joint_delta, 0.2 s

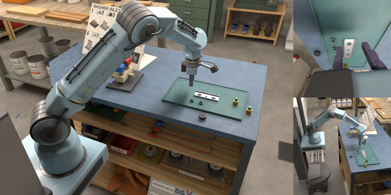R joints 47 44 26 85 -41 66 -135, 552 -313 83, 0 -3 -100, 98 20 -1, 45. Torso joints 462. Base. Camera -338 -541 675, 72 36 -59, 43 -90 -3

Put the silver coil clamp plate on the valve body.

R509550474425510527523500
